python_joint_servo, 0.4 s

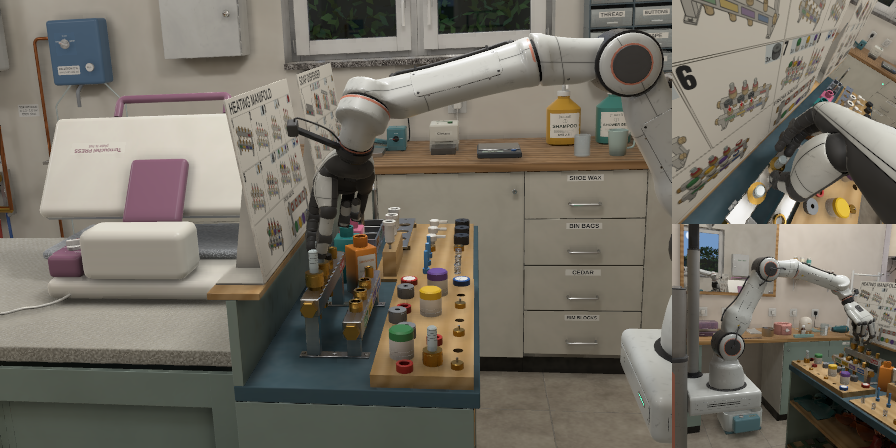R joints -5 20 82 -52 74 74, 734 -25 1036, 19 17 -97, 28 -95 -11, 34, tips 20 38 176, 33 93 178, 10 95 178, -14 58 88, -31 57 80. Torso joints 441. Base. Camera 450 1349 1435, 17 -95 -25, -98 -17 -5
arm.servo_j([-0.091, 0.351, 1.440, -0.906, 1.286, 1.298])
arm.gripper.move(0.034)
arm.move_thumb(0.020, 0.038, 0.176)
arm.move_index(0.033, 0.093, 0.178)
arm.move_middle(0.010, 0.095, 0.178)
arm.move_ring(-0.014, 0.058, 0.088)
arm.move_little(-0.031, 0.057, 0.080)
torso.move(0.441)
base.move(0.000, 0.000, 0.000)

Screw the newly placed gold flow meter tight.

arm.servo_j([-0.033, 0.182, 1.767, -0.798, 0.614, 0.932])
arm.gripper.move(0.035)
arm.move_thumb(0.021, 0.038, 0.176)
arm.move_middle(0.009, 0.095, 0.178)
arm.move_ring(-0.014, 0.058, 0.092)
arm.move_little(-0.031, 0.057, 0.083)
